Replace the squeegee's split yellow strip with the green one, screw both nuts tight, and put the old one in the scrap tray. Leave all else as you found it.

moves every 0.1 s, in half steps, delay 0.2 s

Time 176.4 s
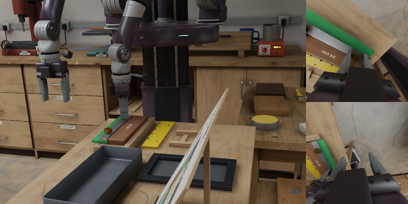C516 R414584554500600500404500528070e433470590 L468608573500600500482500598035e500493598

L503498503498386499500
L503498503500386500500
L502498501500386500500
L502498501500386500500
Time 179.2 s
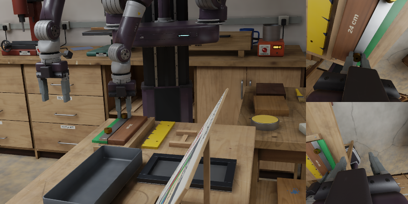C516 R414584554500600500404500528070e433470590 L468608573500600500401500515025e500494598

L501500503500614500500
L501500503500614500500
L501500503502614501500
L503500503502616501500
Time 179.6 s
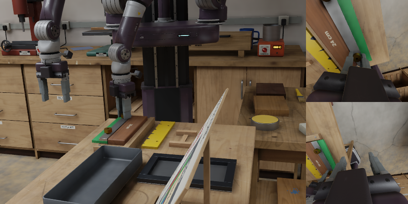C516 R414584554500600500404500528070e433470590 L468608573500600500445500584025e500494598

L503500503502616501500
L503500503500614500500
L503500503502614501500
L503500503502614501500
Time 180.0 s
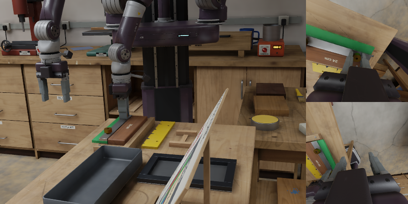C516 R414584554500600500404500528070e433470590 L468608573500600500525500597025e500494598

L503500503500616500500
L503500503500614500500
L503500503500614500500
L503500503500614500500
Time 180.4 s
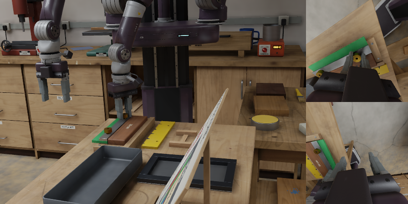C516 R414584554500600500404500528070e433470590 L468608573500600500589500546025e500494598

L503498503502616501500
L503498503502608501510
L503498503502568501500
L501498503499526502500
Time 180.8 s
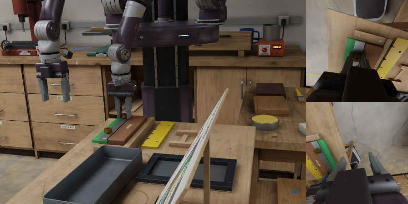C516 R414584554500600500404500528070e433470590 L468608573500600500594500466025e500494598

L502498501499504502500
hold
hold
hold
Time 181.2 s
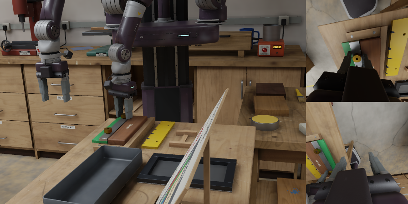C516 R414584554500600500404500528070e433470590 L468608574500600500579500439035e500494598

L502498501500454500500
L502498501500408500500
L501498503500386500500
L501498503500386500500
